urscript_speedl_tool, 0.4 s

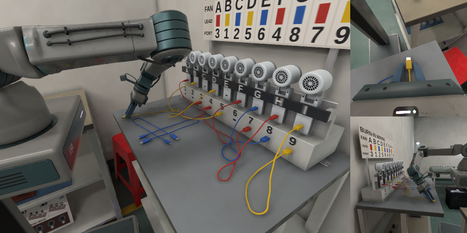R -239 356 728, -55 82 -13, -22 0 97, 26. Camera 1173, -3 46 88, 100 7 0

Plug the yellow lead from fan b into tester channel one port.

speedl(in_tool([-0.005, 0.000, 0.007, 0.00, 0.00, 0.00]), a=5)
rq_move(254)
